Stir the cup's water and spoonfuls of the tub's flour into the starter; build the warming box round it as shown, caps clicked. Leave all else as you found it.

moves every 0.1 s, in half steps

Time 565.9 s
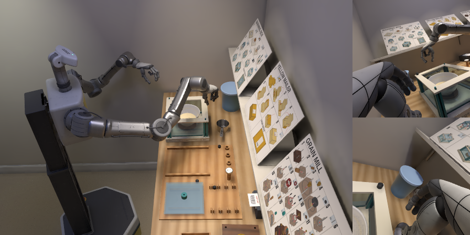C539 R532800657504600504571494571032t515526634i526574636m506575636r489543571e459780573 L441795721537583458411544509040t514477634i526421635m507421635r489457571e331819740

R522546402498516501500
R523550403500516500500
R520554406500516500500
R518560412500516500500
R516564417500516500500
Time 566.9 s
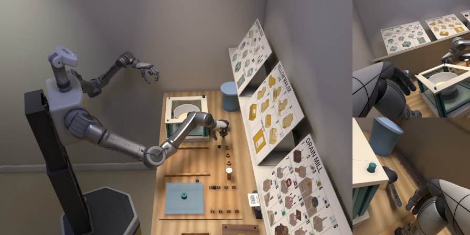C539 R542835616504600503586496550032t515526634i526574636m506575636r489543571e450800547 L441795720537583458411544509040t514477634i526421635m507421635r489457571e331819740

R499530486499504498500e495508496
R498514491
hold
R499498498
hold
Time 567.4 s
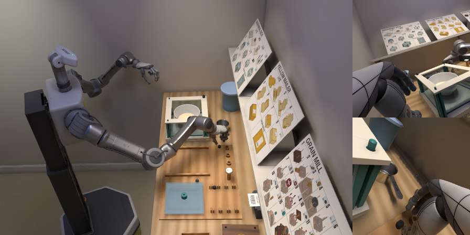C539 R542839614504600502587495549032t515526634i526574636m506575636r489543571e450802545 L441795721537583458411544509040t514477634i526421635m507421635r489457571e331819740

hold
hold
hold
R498498501
hold
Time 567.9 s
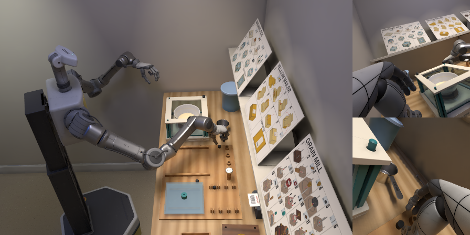C539 R542839614504600502587495549032t515526634i526574636m506575636r489543571e450802546 L441795721537583458411544509040t514477634i526421635m507421635r489457571e331819740

hold
R499498498
hold
R499504498
R499518498
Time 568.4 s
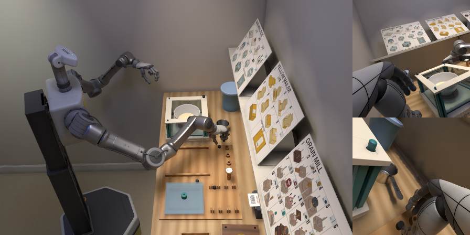C539 R542839614504600502587495549032t515526634i526574636m506575636r489543571e450802546 L441795721537583458411544509040t514477634i526421635m507421635r489457571e331819740

R496530498
R496532498
R497530500
R499526498
R499516498
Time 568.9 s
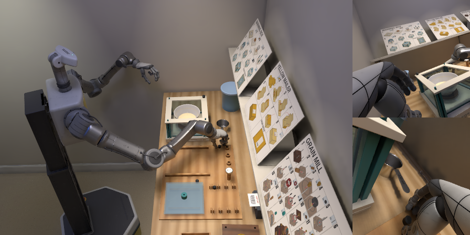C539 R542848614504600502587495549032t515526634i526574636m506575636r489543571e448805547 L441795721537583458411544509040t514477634i526421635m507421635r489457571e331819740

R498506497
hold
Rt500501500i500498500m500498500
Rt501504500i500495500m500495500
Ri500495500m500495500
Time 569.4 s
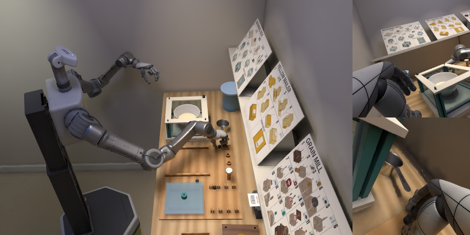C539 R542848614504600502587495549030t515527634i526573636m506574636r489543571e448805548 L441795721537583458411544509040t514477634i526421635m507421635r489457571e331819740

Ri500494500m500495500
Rt501505500i500494500m500495500
Rt501505500i500494500m500495500
Rt501506500i500494500m500494500
Rt501507500i500494500m500494500
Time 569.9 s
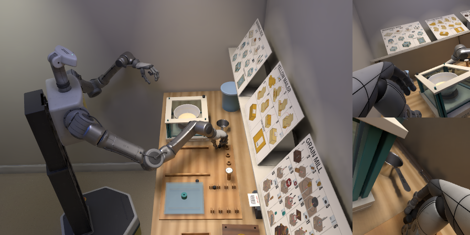C539 R542848614504600502587496549019t515528635i526563636m506565636r489543571e448805548 L441795721537583458411544509040t514477634i526421635m507421635r489457571e331819740

Rt501508500i500494500m500494500
Rt502510499i500494500m500494500
Rt502511499i500495500m500494500
Rt501508498i499498499m500499499
Rt502512497i499497498m500498498r500500499
